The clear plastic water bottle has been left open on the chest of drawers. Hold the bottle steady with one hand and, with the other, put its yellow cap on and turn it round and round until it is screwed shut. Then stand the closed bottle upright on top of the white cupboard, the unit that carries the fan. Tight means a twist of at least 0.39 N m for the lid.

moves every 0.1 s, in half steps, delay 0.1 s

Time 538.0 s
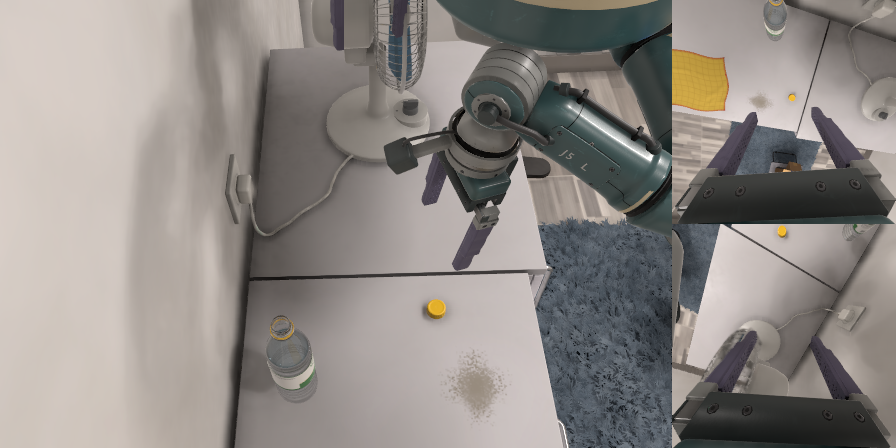C556 R504653435495599490406492466080e512610494 L523657353488599506469490595080e578619330

hold
Re500488504
Re500472508
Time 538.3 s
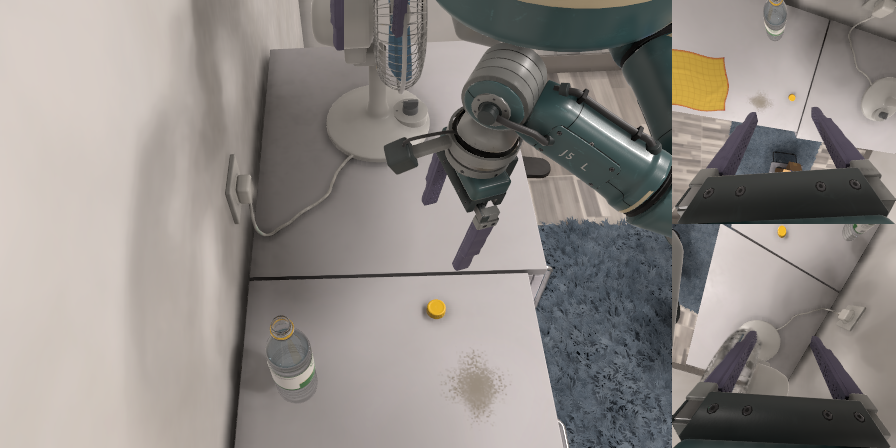C556 R504653435496599490406492466080e512609494 L523657353487599506469490595080e578619330

Re502458510
Re503454512
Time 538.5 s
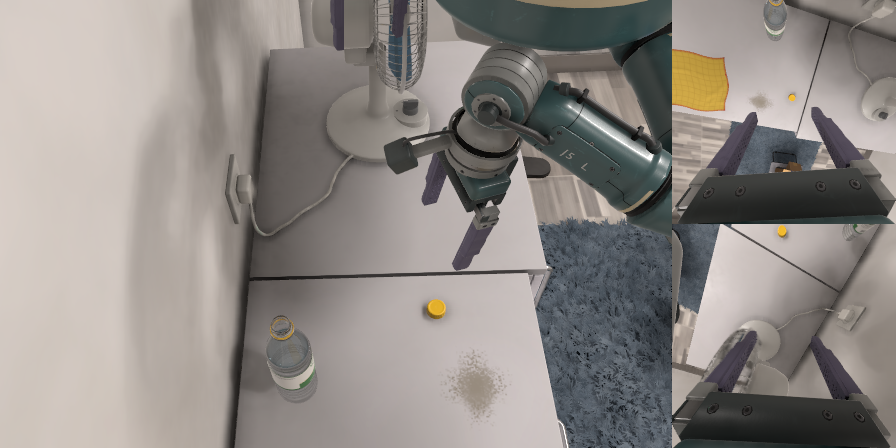C556 R504653435495599490406492466080e512608495 L523657353487599506469490595080e578619330

Re504462510
hold
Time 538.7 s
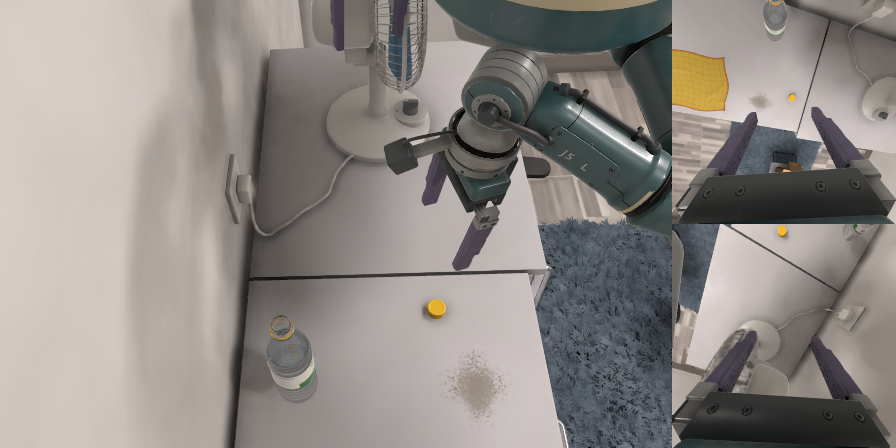C556 R504653435495599490406492466080e513603496 L523657353487599506469490595080e578619330

hold
hold
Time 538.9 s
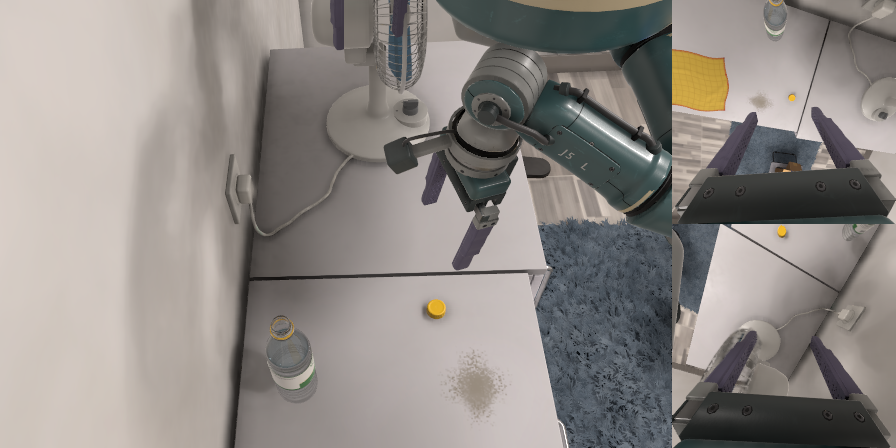C556 R504653435496599490406492466080e513600496 L523657353487599506469490595080e578619330

hold
R500504496502484502466 L502512494506458502478
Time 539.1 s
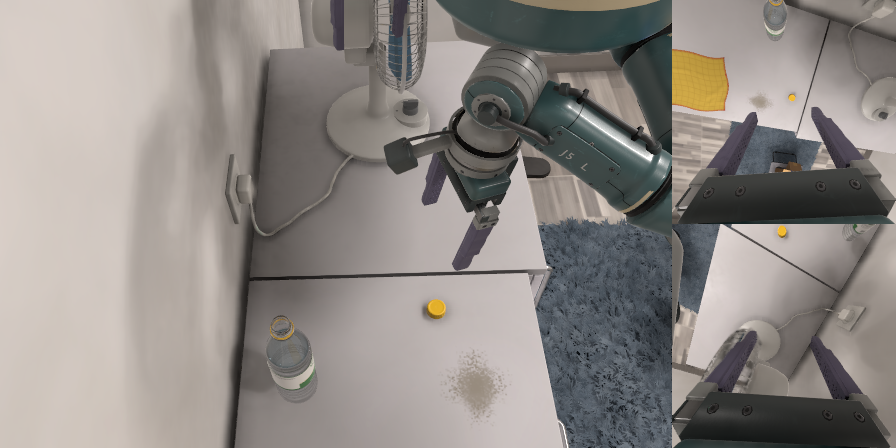C556 R504653435496599490406492466080e513601496 L523657353487599506469490595080e578619330

R498510494502466502500 L504526490514414505500
R498514492504456504500 L507540484522390507500
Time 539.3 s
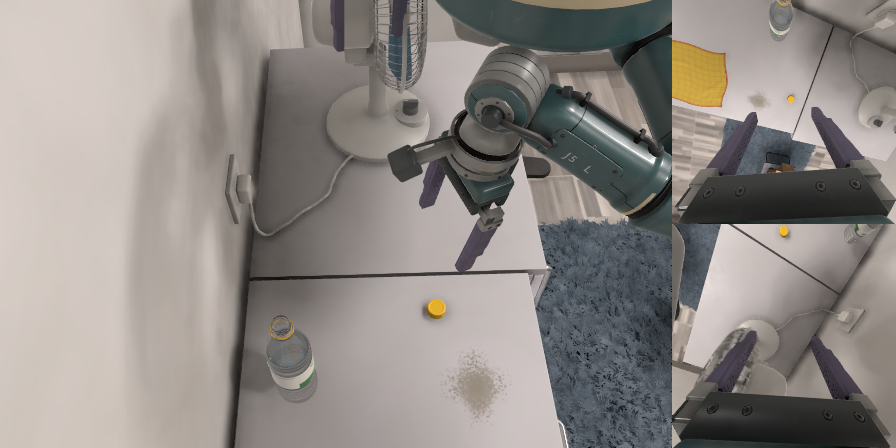C556 R504653435495599490409492460080e513601496 L523658352485599506454487588080e579620330

R498514490504454504500 L507548480526388509500
R499516488504454504500 L507554478529388511500e570558545
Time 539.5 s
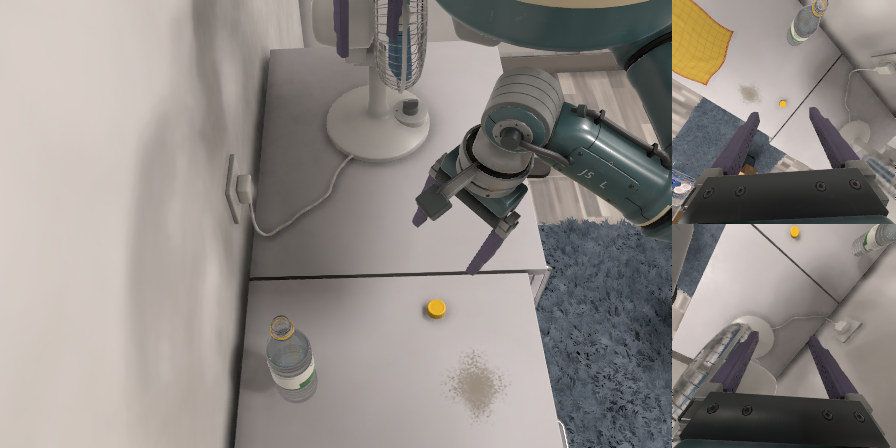C556 R504655434496599491418491443065e512602494 L524664350478597508420477555065e587628334

R499516488504456502500 L509556476531390514500
R499518488504456502500 L509558476535392514500
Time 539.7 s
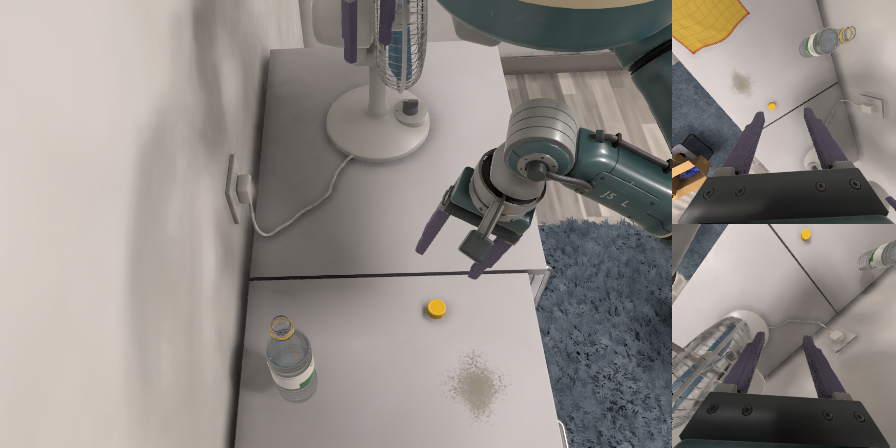C556 R504656433496600491426491433052e512602494 L525668349473596509408471528058e590631337

R499520486504456504500 L509558478539394512500
R497522486502456504500 L509560482543396512500
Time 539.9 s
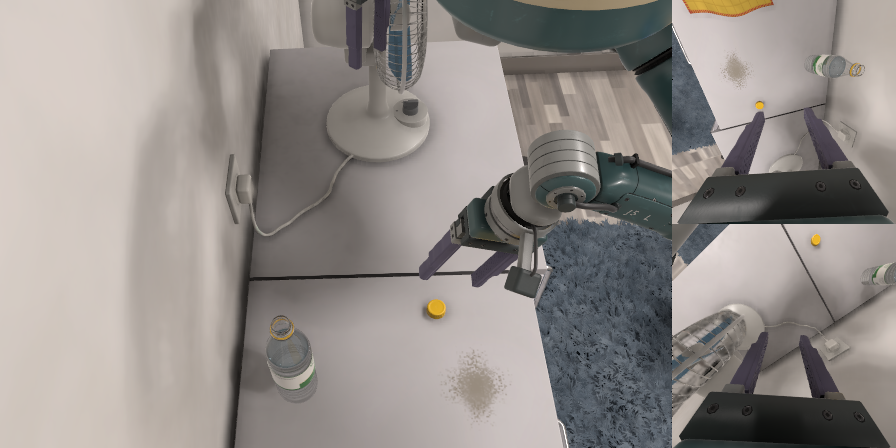C556 R504658432497600492437492423046e512603492 L526674346465593510407466489058e597637343

R497522484502456502500 L511560488547398512500
R497524484504456502500 L510560496553400513500
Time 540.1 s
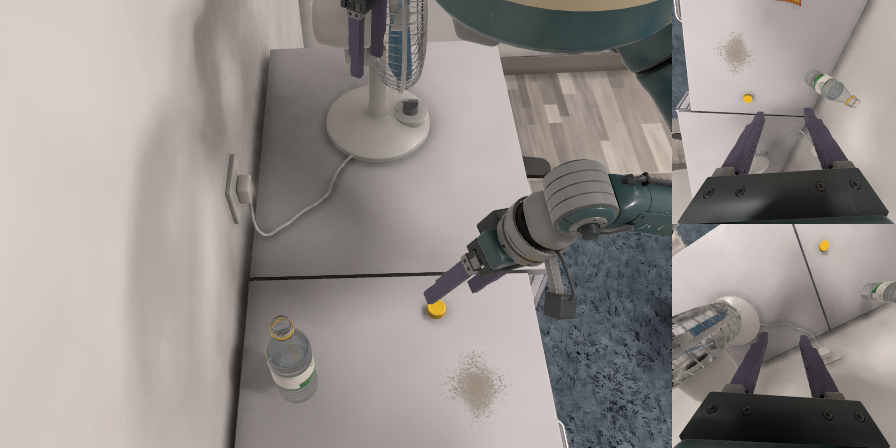C556 R504660430497600492449492414046e512604490 L527680345457590510419466453058e602642351

R497524482504456502500 L510560502558400511500
R497524484504456502500 L512560509562402509500
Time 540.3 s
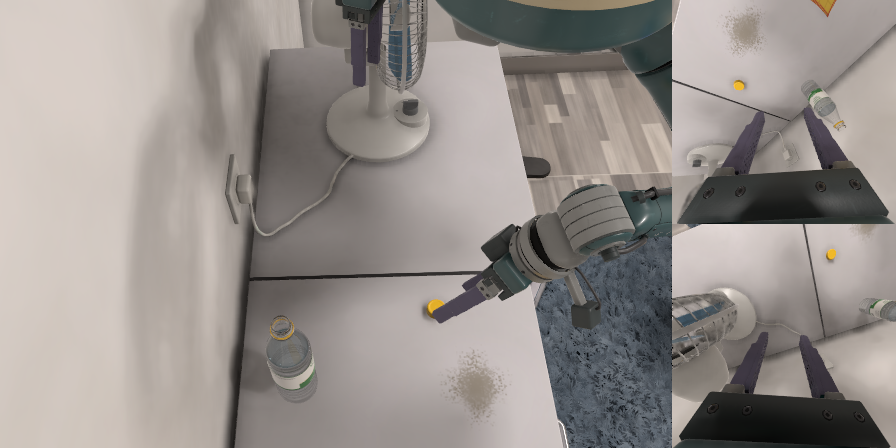C556 R503663429497600494463493407046e512605488 L528686344450586511442475423058e605648360

R499524484504456502500 L511560517564406509500e497540602
R499524484504456502500 L511560525568408509500e489534602
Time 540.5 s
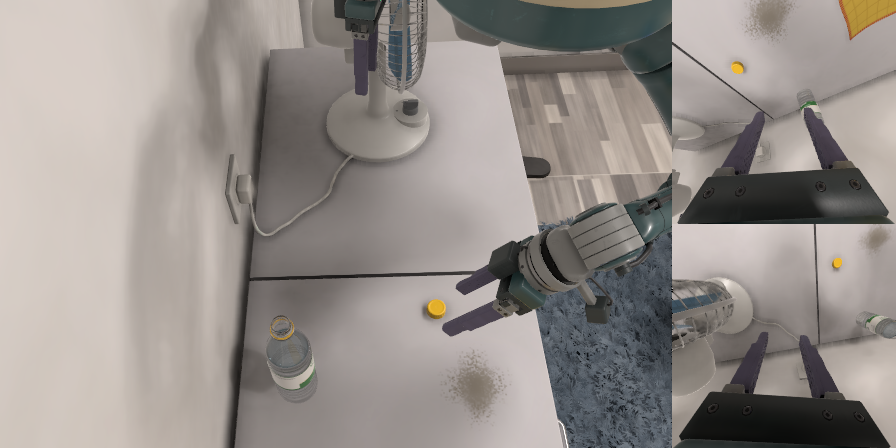C556 R503666427498600495481494402046e512607485 L529693346442581511479498402058e606654375

R497524482504456502500 L511556529572412508500e483526595
R497524482502454502500 L513554531576414506500
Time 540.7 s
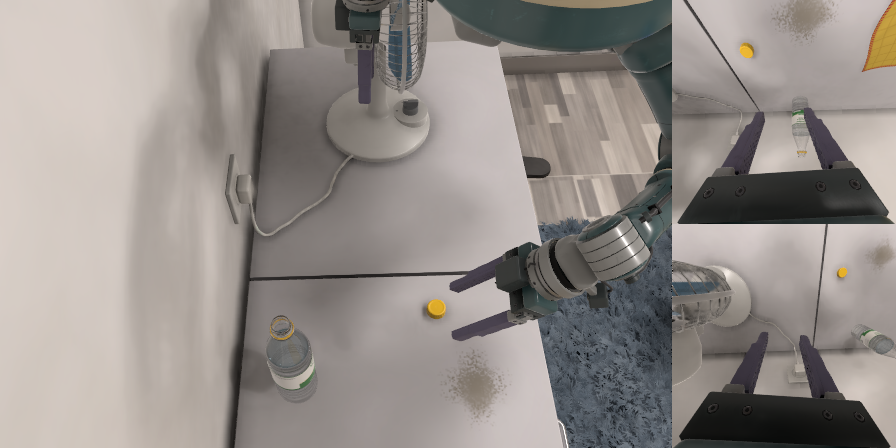C556 R503667425498600496492495400046e512607484 L530698348437577511502515401058e605656380

R497524484502454500500 L510554533578418506500e495504562
R497524484502456500500 L510554535580420506500e520486533
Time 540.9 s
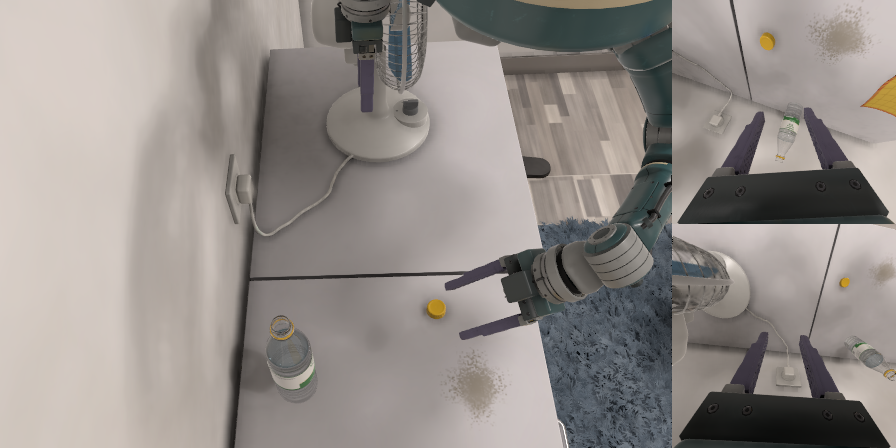C556 R503670424498600496508496400046e512608481 L531703351432573512529541413058e603657389

R497522484504456500500 L512554533584422506500e533478512
R499522484502456502500 L514554533586426506500e528480501
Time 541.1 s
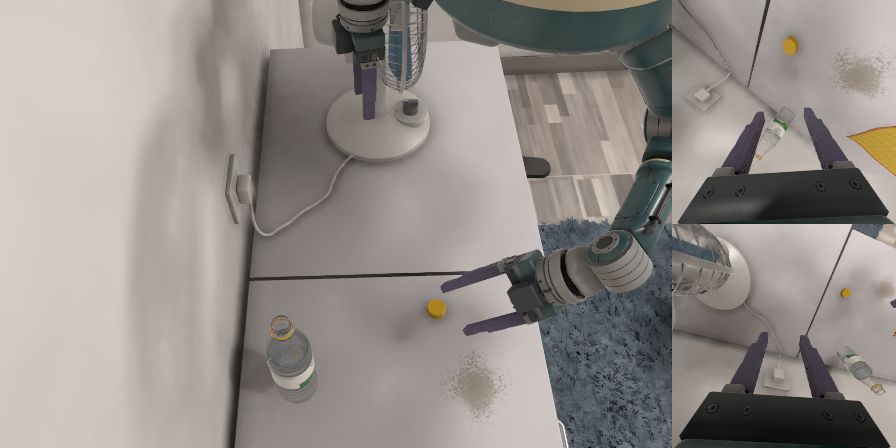C556 R502672422499600497523497403046e513610479 L532709355427567512548563438058e604657393

R499520486502456500500 L512554533588428506500e514490501
R499520488502456500500 L512554533592432504500e498500502
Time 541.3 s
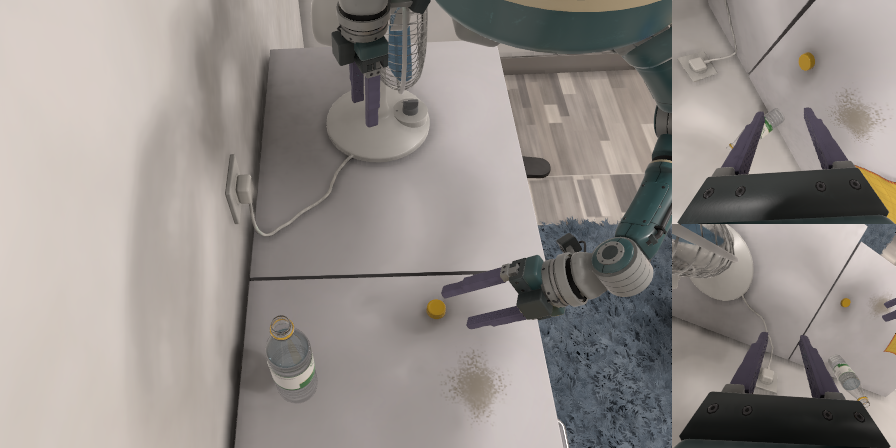C556 R502675420499600498541498409046e513611476 L533715359421561512558579482058e608654393

R497518488502454500500 L512552533594434505500e490508500
R497516488502456502500 L511550531596438505500e484512493
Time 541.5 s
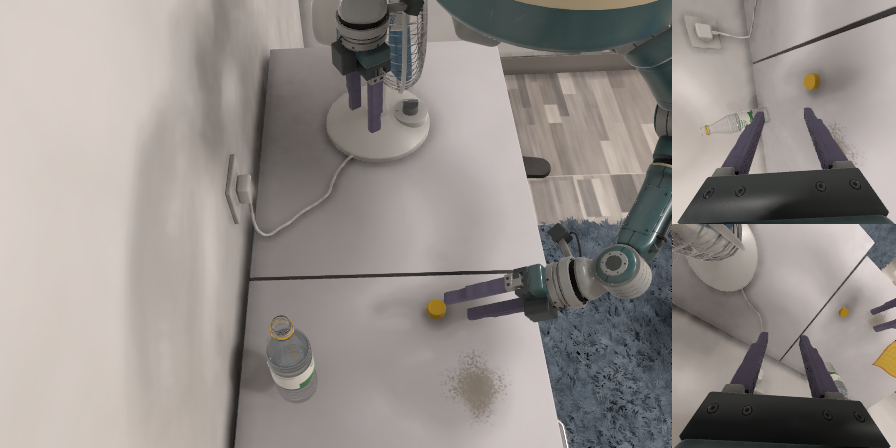C556 R502677419500600498554499416046e514612474 L535721362417555512556580522058e607655393

R499514488502456500500 L513552531598442503500
R498514490502456500500 L511546527598446503500
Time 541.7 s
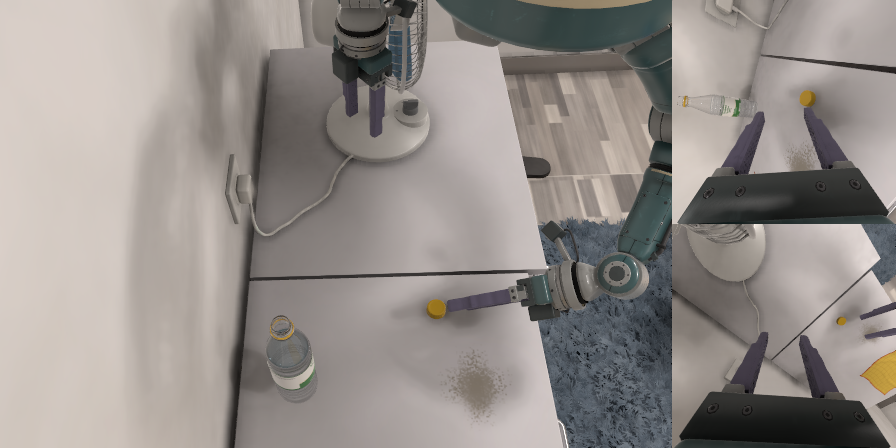C556 R502678418499600499564500423046e514612473 L536725364415551512550571550058e606655393

R498512492502458500500 L509540524598448501500
R498512494500472500500 L507532520598450497500
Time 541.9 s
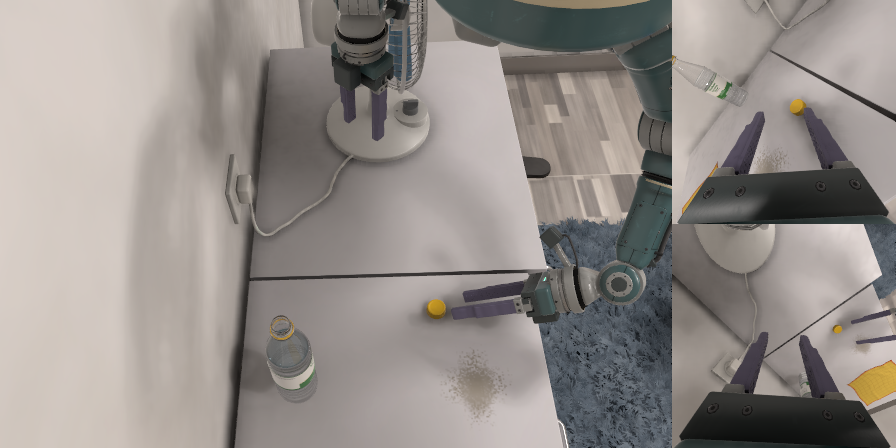C556 R502679417500600500575500433046e515613471 L537729367412545513537550579058e603657392

R498510492500488500500 L507526514590456496500
L506518510562472497500
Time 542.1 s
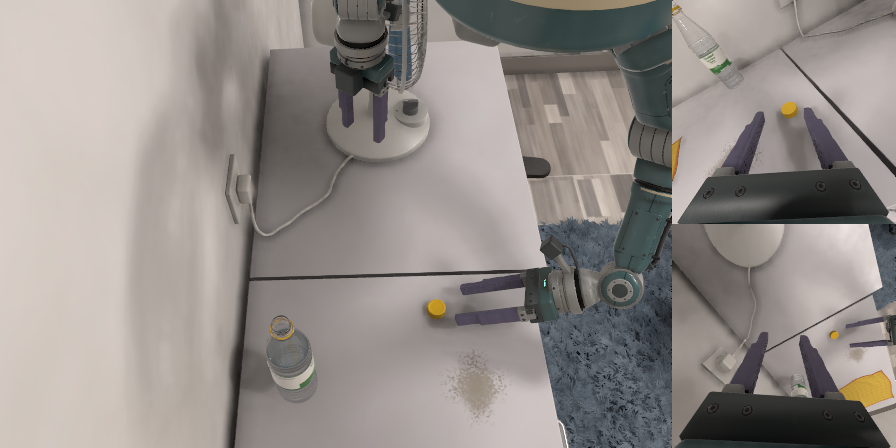C556 R501680417500600500580500440046e515613470 L537732369410542512522520595058e600659390

L502508504528488497500
L500502502508498498500
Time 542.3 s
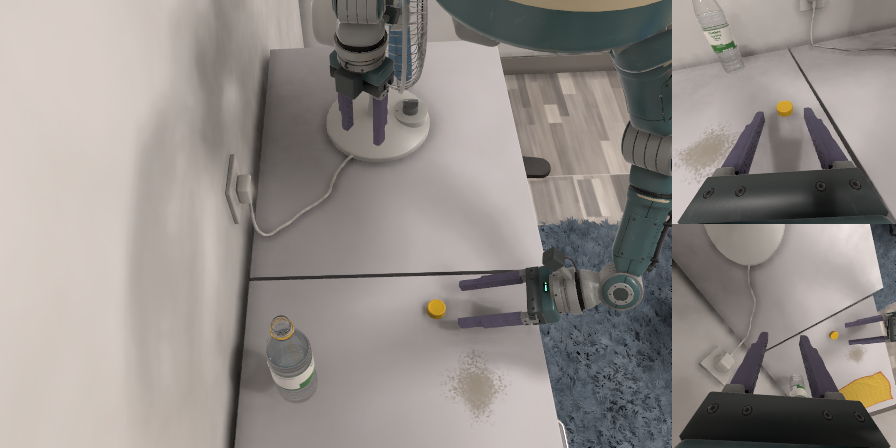C556 R501681416500600500580500440046e515614469 L538733369409540512514501599058e598660388

hold
hold
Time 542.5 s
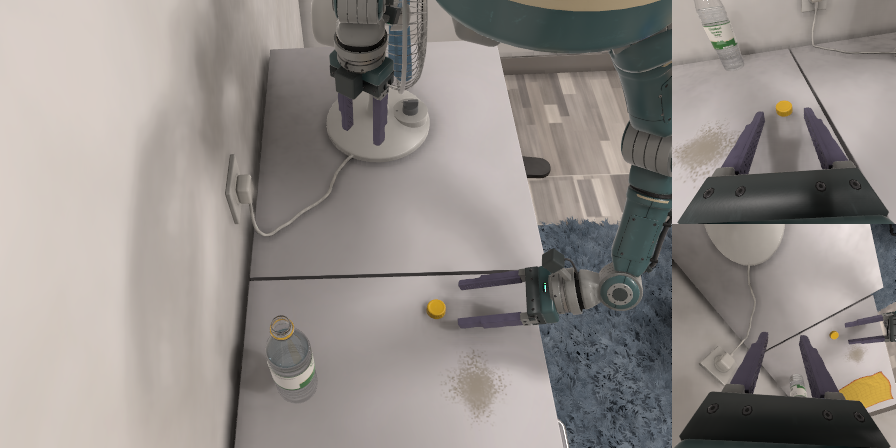C556 R501681416500600500580500440046e515614469 L538734370409540512513499599058e597661388

hold
L482508501
L464516504498500500500
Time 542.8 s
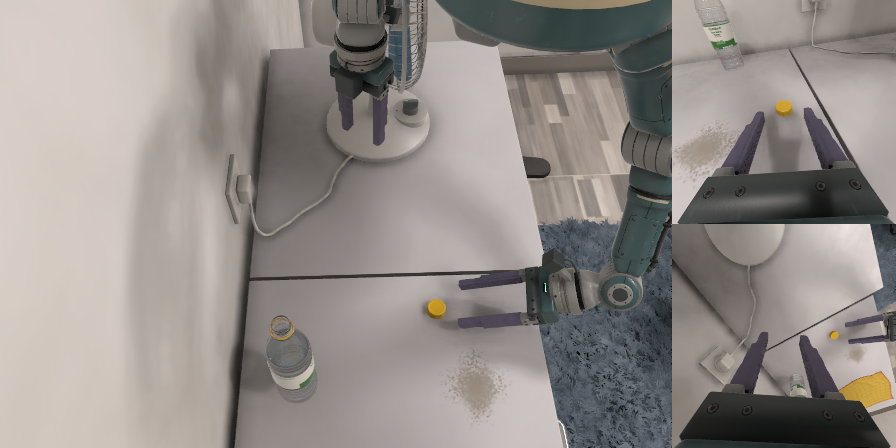C556 R501681416500600500580500440046e515614469 L538734370409541512513500599058e597661388

R500500500 L454520506
L460520506
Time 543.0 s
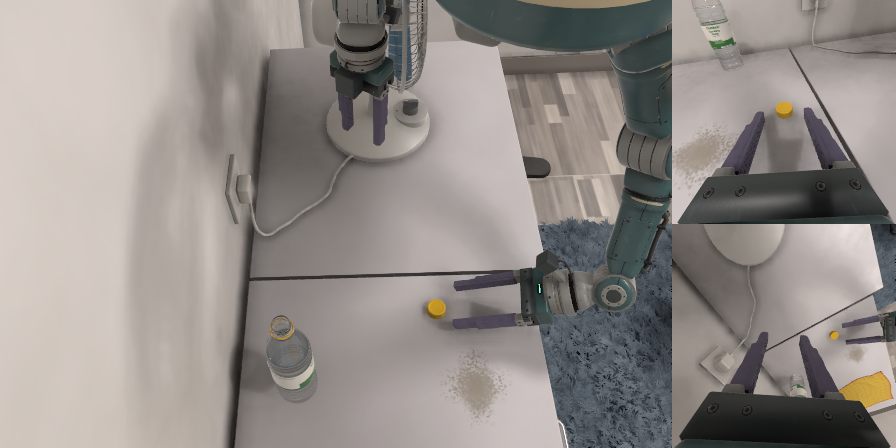C556 R501681416500600500580500440046e515614469 L534735370409540512513500599058e595662388

L468516504
L474512503
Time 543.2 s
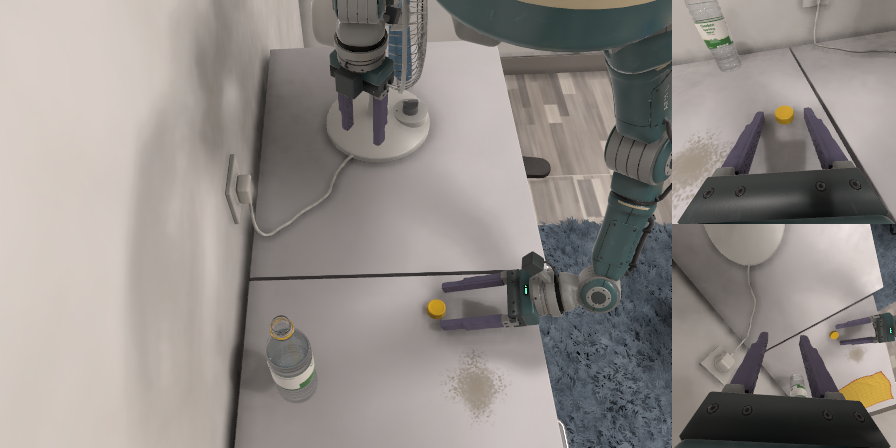C556 R501681416500600500580500440046e515614469 L530737371409540512513500599058e592663387

L484508501
hold
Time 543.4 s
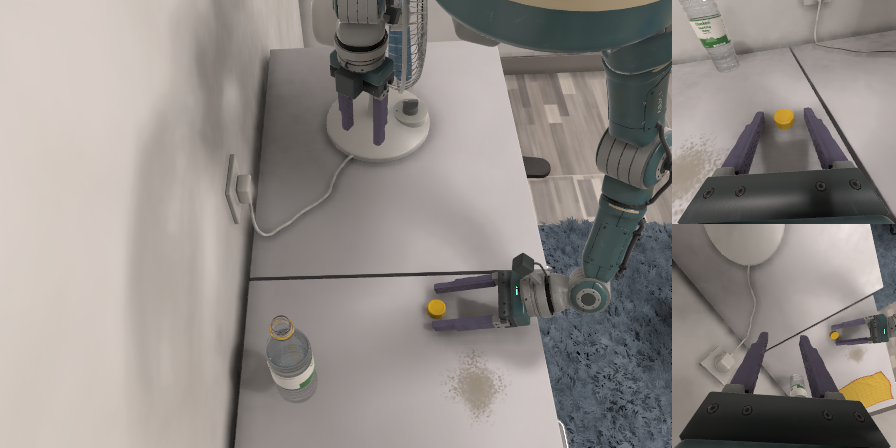C556 R501681416500600500580500440046e515614469 L527738371409540512514500599058e588664386

hold
L500500500500500500460
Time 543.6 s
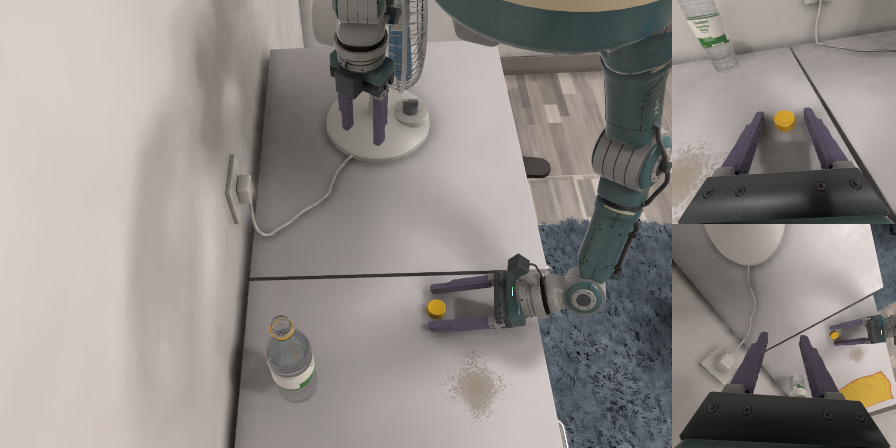C556 R501681416500600500580500440046e515614469 L527739371409541512514500599058e588664386

L500500500500500500460
L500500500500500500460
hold
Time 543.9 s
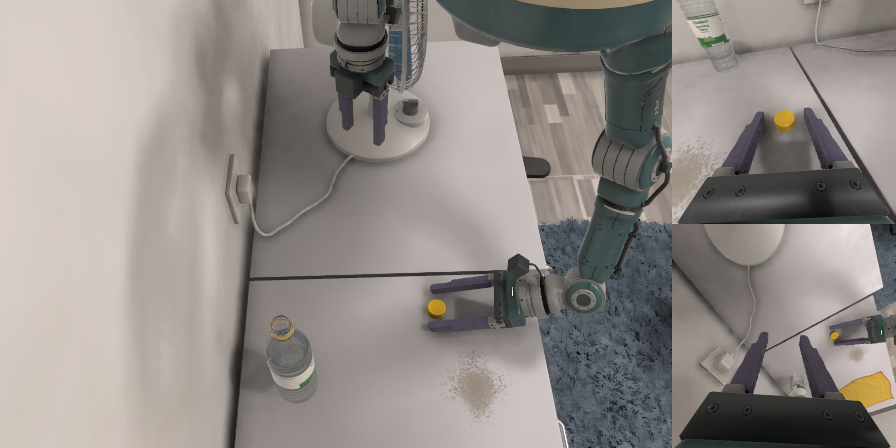C556 R501681416500600500580500440046e515614469 L527739371409541512514500599058e588664386

L500500500500500500460
L500500500500500500460
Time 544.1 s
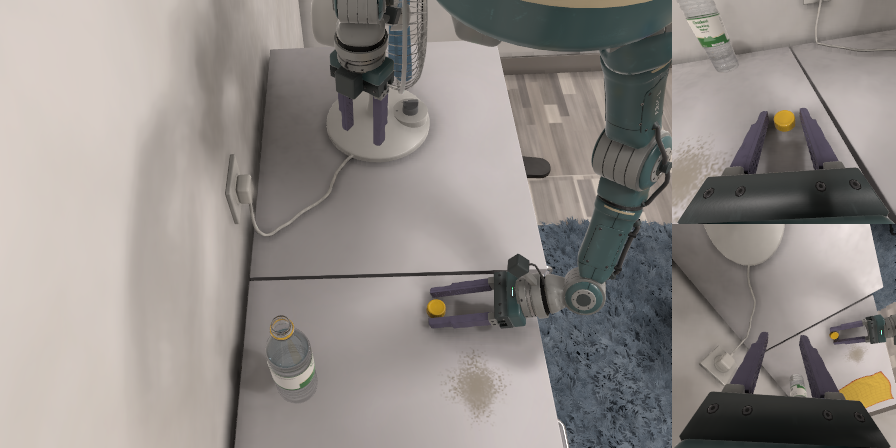C556 R501681416500600500580500440046e515614469 L527739371409541512514500599037e588664386

L500500500500500500463
hold
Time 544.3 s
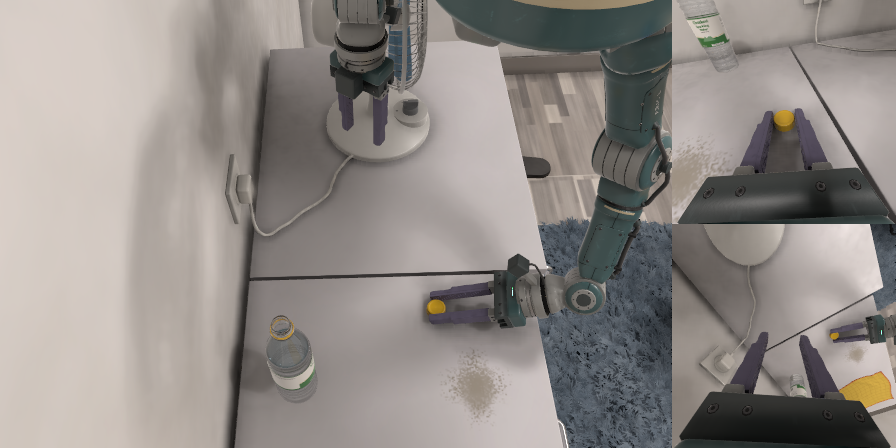C556 R501681416500600500580500440046e515614469 L527739371409541512514500599031e588664386

hold
hold
L500474502500504500500
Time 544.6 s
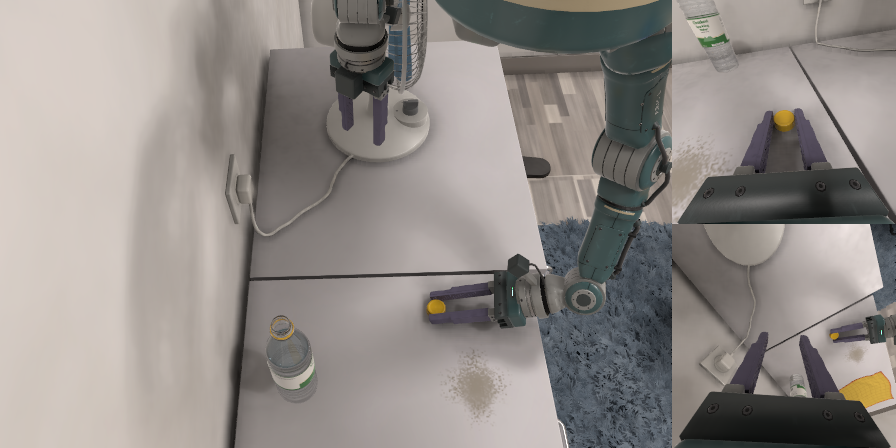C556 R501681416500600500580500440046e515614469 L527739371409541512514500599030e588664386

L498446508500508500500
L489426525500512500500
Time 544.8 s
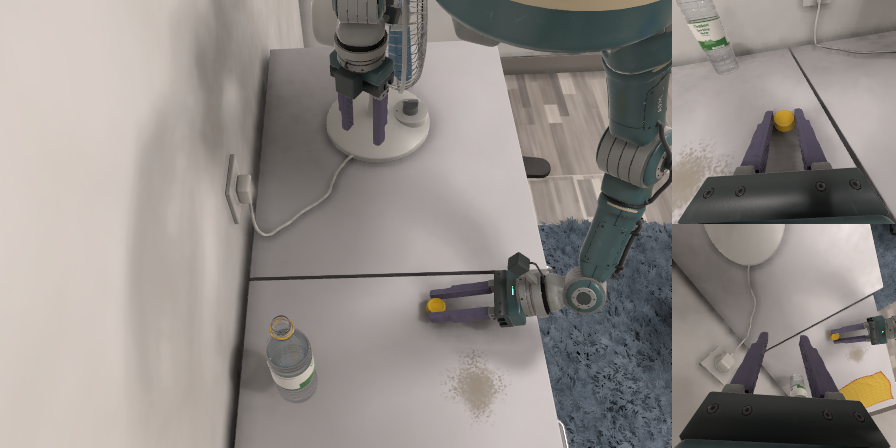C556 R501681416500600500580500440046e515614469 L527734371410541515516500599030e594662389

L474420545500516500500
L461424564500520502500
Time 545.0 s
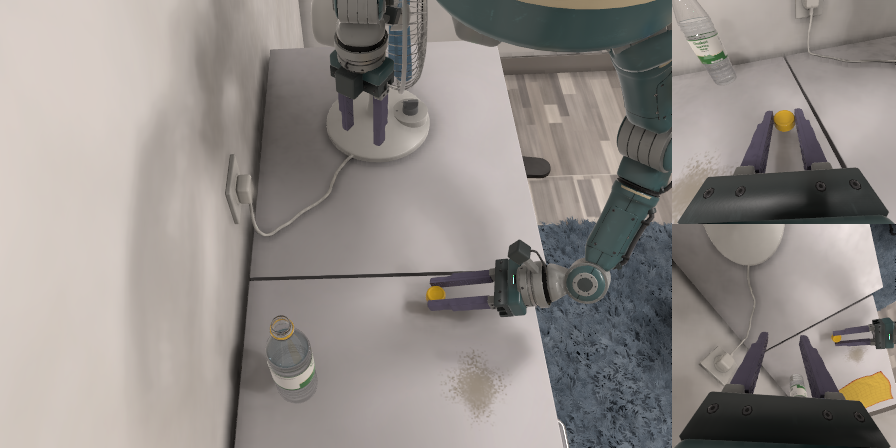C556 R501681416500600500580500440046e515614469 L525729374411542518519500598030e597661391

L452436576500522502500
L448446584502522502500
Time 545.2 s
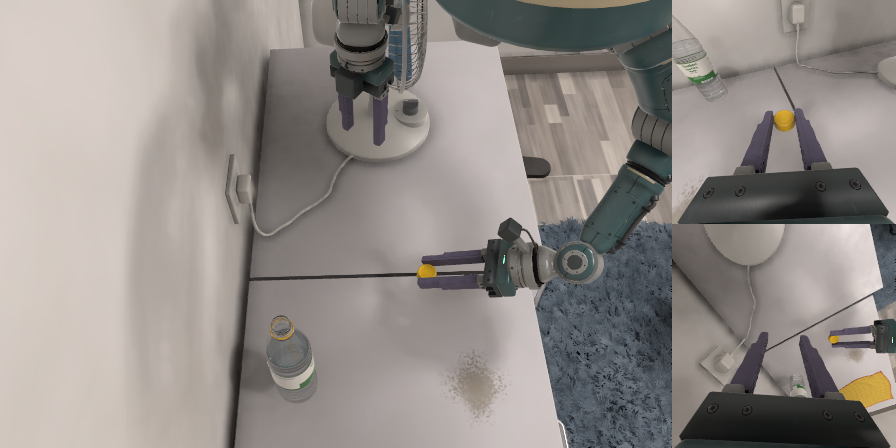C556 R501681416500600500580500440046e515614469 L520720383413542525528500596030e603657395

L446450587502522502500
L448450588500522502500
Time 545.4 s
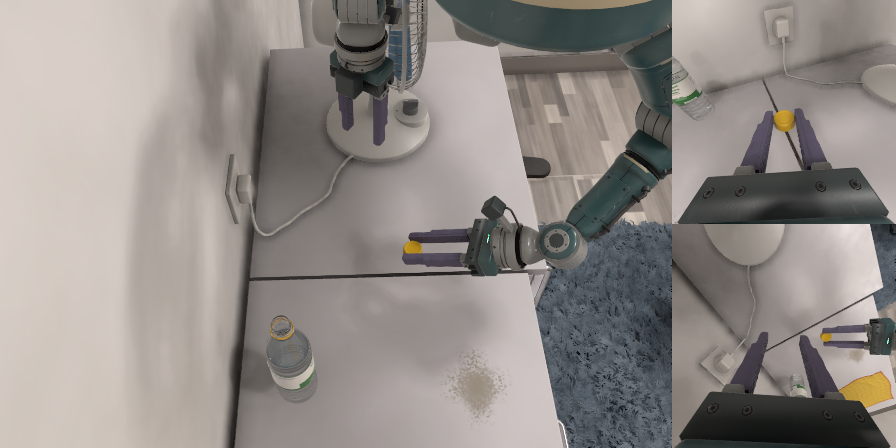C556 R501681416500600500580500440046e515614469 L516716389414541530533500594030e603657395

L450450586500522502500
L450450586500522500500
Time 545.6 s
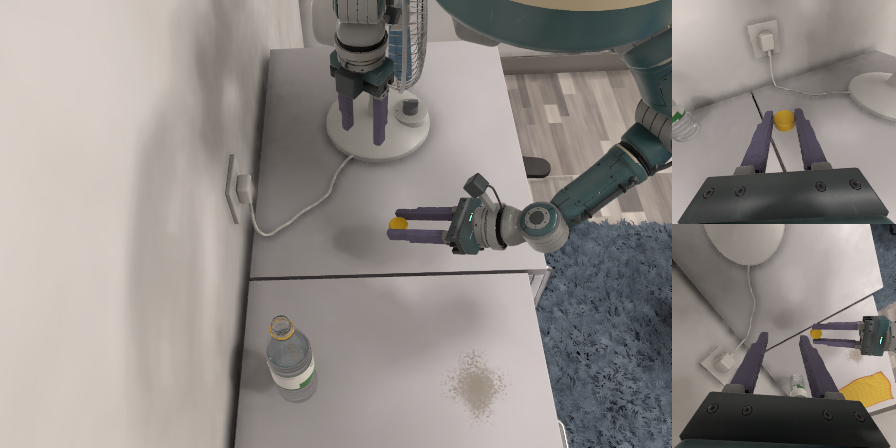C556 R501681416500600500580500440046e515614469 L511711398416541537540500592030e603657396

L450452584502522500500
L456446576502522500500
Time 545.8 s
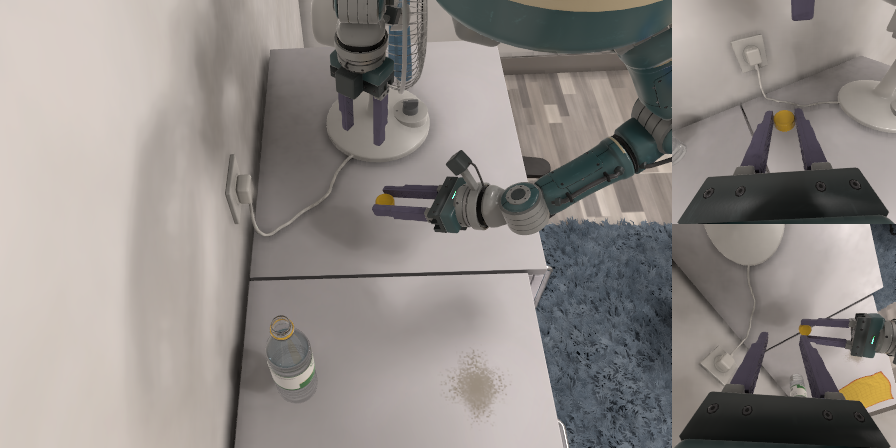C556 R501681416500600500580500440046e515614469 L506707406419541543547500588030e602657396

L465440564500522500500
L480438539500518500500
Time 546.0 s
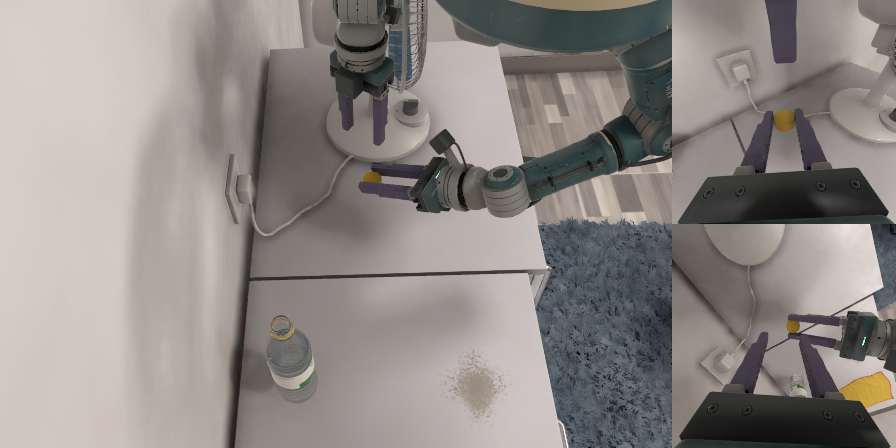C556 R501681416500600500580500440046e515614469 L501700415424541550555500584030e599659397

L491446518500512500500
L498466504
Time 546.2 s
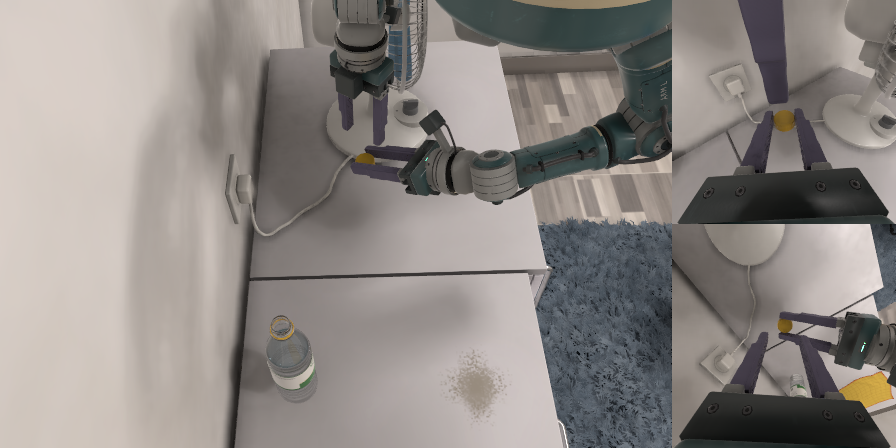C556 R501681416500600500580500440046e515614469 L500695417426541553558500581030e598660397

L500484502500504500500
hold
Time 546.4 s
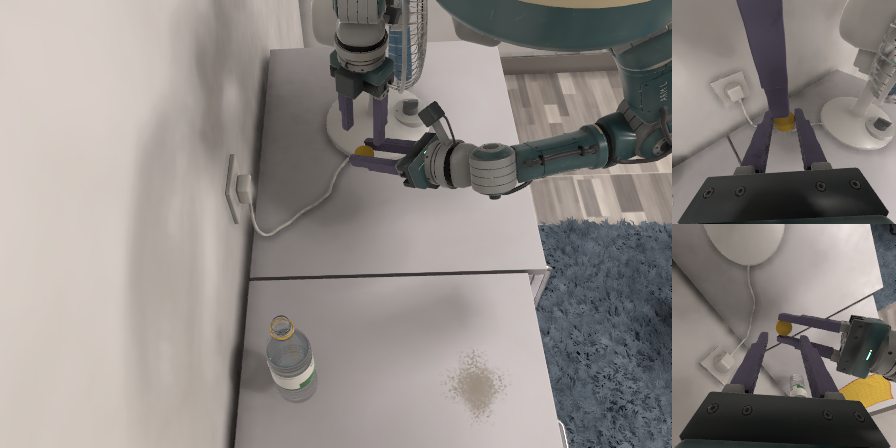C556 R501681416500600500580500440046e515614469 L500692417427541554560500580030e597660396

hold
hold
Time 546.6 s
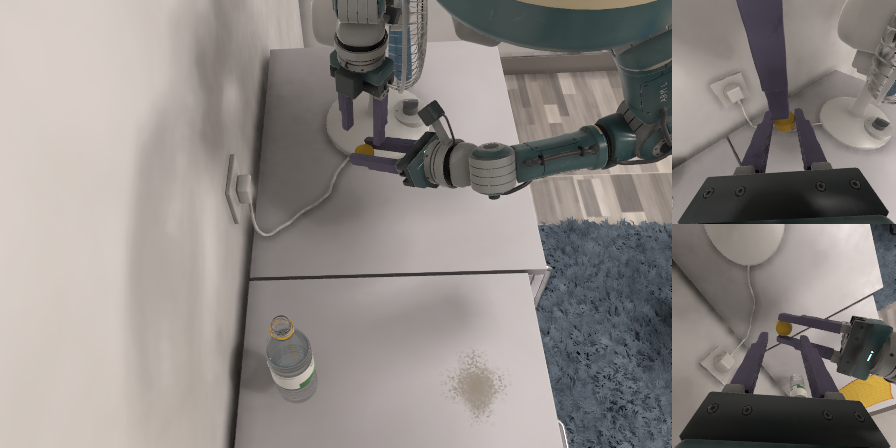C556 R501681416500600500580500440046e515614469 L500692417427541555560500580030e597660396

R500522500
R500542500
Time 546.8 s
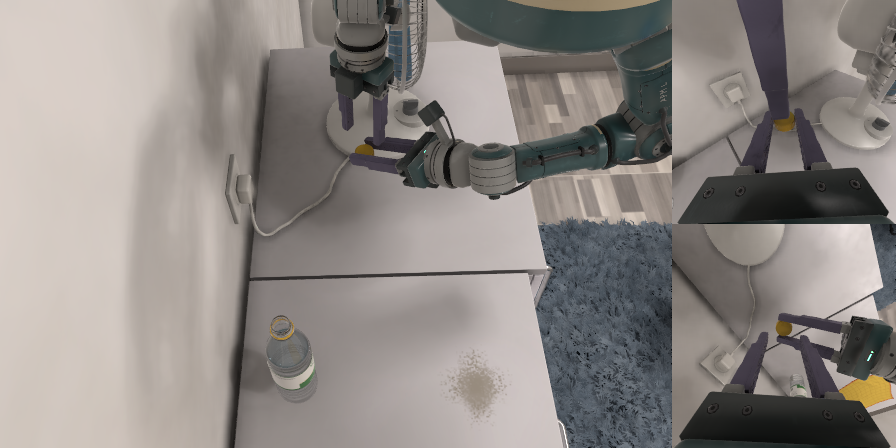C556 R501682416500600500580500440046e515614469 L500692417427541555560500580030e597660396

R502550500 L500500500
R500546500
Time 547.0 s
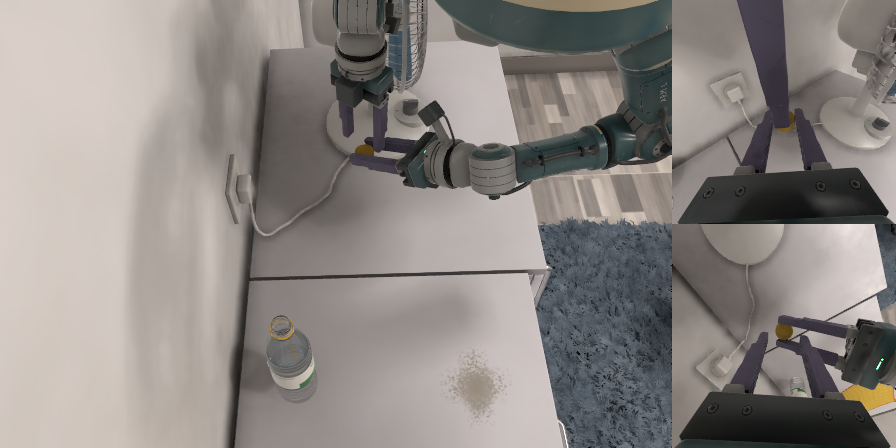C556 R501686416500600500580500440046e516616469 L500692417427541555560500580030e597660396

R500538500
R500532502
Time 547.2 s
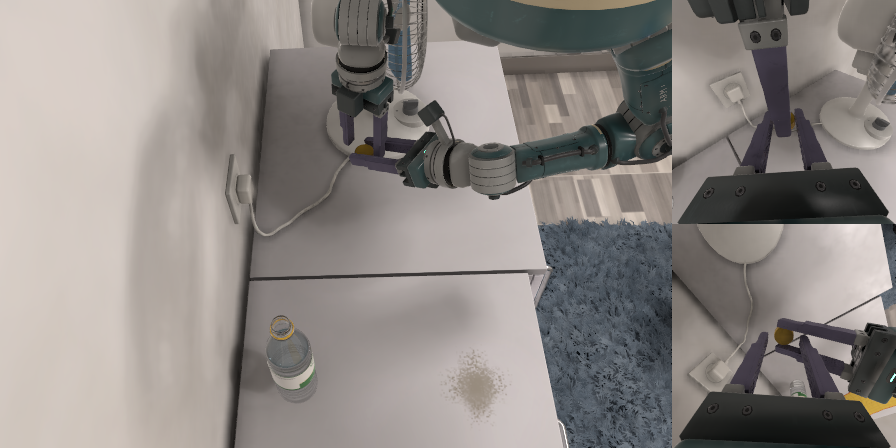C556 R502691416500600500580500440046e517619468 L500692417427541555560500580030e597660396

R500518502
hold
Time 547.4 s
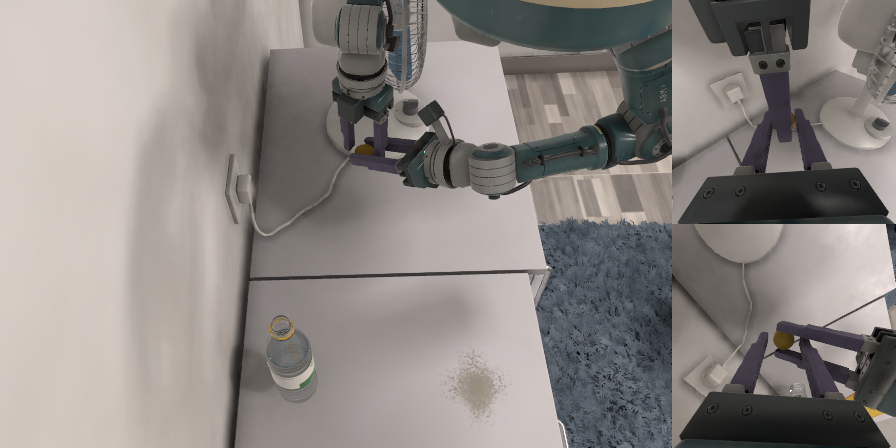C556 R502694416500600500580500440046e517621468 L500692417427541555560500580030e597660396

hold
R500500500500500498460
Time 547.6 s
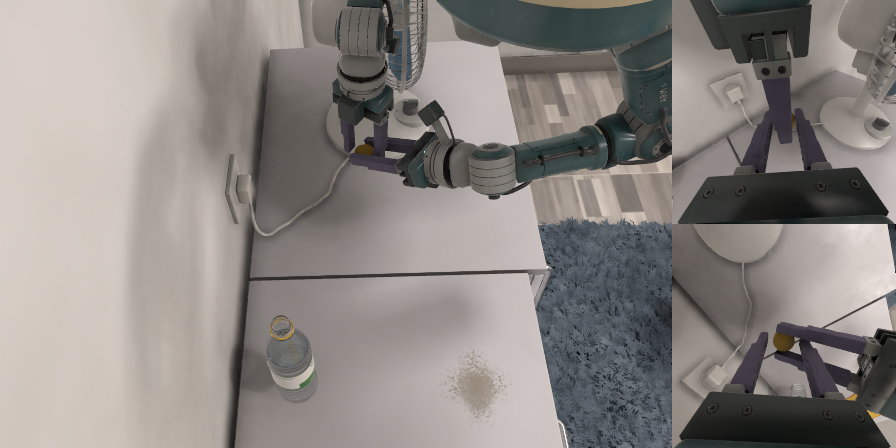C556 R502694416500600500580500440046e517621468 L500692417427541555560500580030e597660396

R500500500500500498460
R500500500500500500460
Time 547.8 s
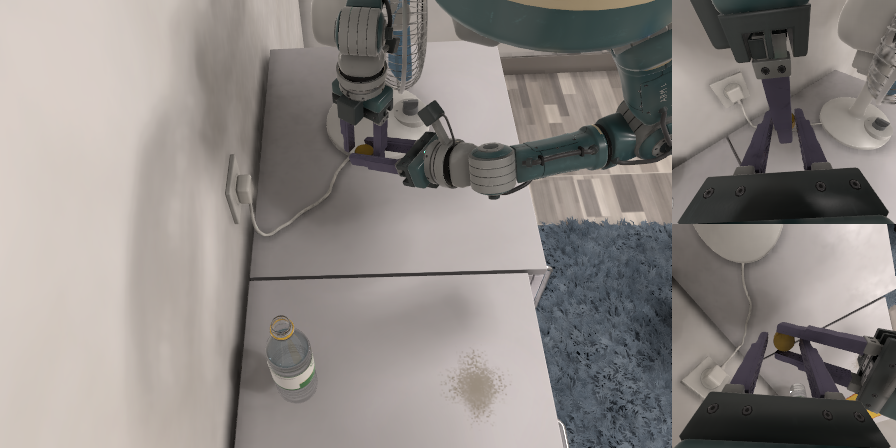C556 R502694416501600500580499440046e517621468 L500692417427541555560500580030e597660396

R500500500500500500460
R498500500500500500467
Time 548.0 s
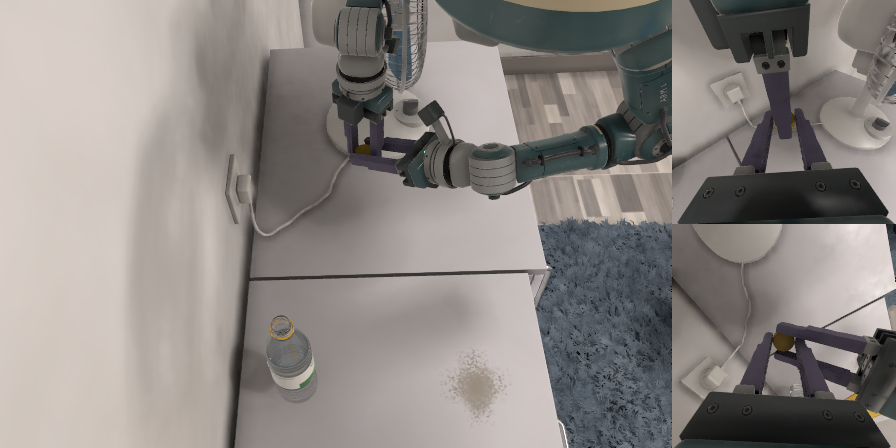C556 R502694416501600500580500440031e517621468 L500692417427541555560500580030e597660396

hold
hold
hold
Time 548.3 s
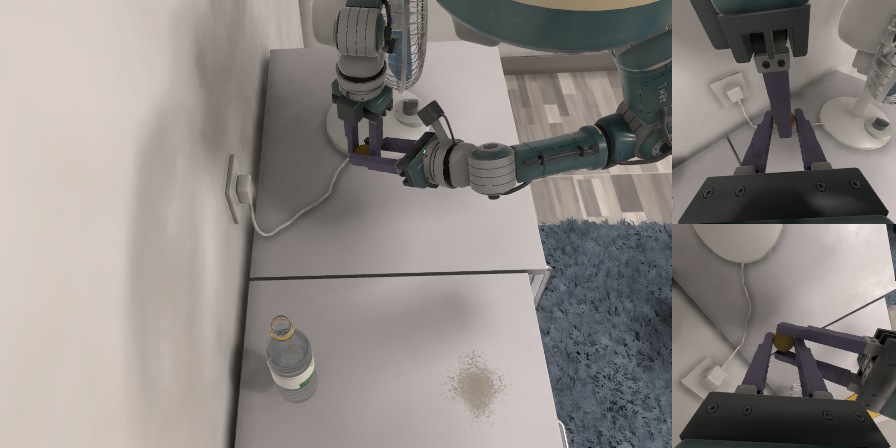C556 R501694416501600500580499440031e517621468 L500692417427541555560500580030e597660396

hold
hold
L500500500500500500520
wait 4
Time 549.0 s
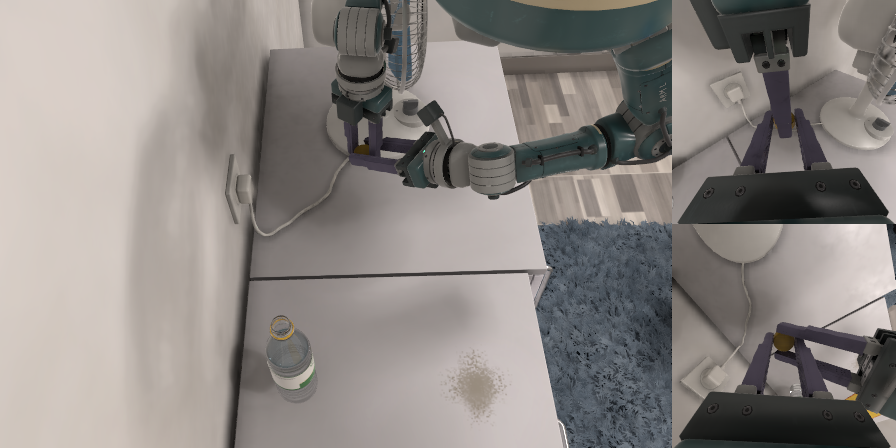C556 R501694416501600500580499440031e517621468 L500692417427541555560500580031e597660396

hold
hold
